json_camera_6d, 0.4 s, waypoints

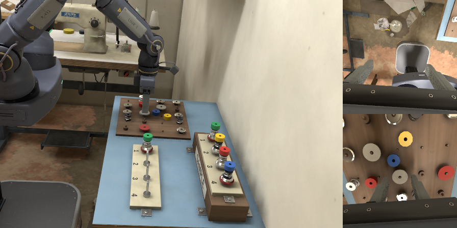R -90 -28 1248, -11 88 46, 6 46 -88, 46. L -235 -403 1441, -11 88 46, 9 47 -88, 110. Base. Camera 1451, 11 -88 -46
{"right": {"position": [-0.090, -0.028, 1.248], "rotation": [0.992, 0.068, 0.104, 0.061, 0.463, -0.884], "gripper": 0.046}, "left": {"position": [-0.235, -0.403, 1.441], "rotation": [0.990, 0.056, 0.126, 0.086, 0.466, -0.880], "gripper": 0.110}, "base": [0.000, 0.000, 0.000]}

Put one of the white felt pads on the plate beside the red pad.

{"right": {"position": [-0.093, -0.009, 1.257], "rotation": [0.992, 0.069, 0.104, 0.061, 0.463, -0.884], "gripper": 0.046}, "left": {"position": [-0.235, -0.403, 1.441], "rotation": [0.990, 0.055, 0.126, 0.086, 0.467, -0.880], "gripper": 0.110}, "base": [0.000, 0.000, 0.000]}
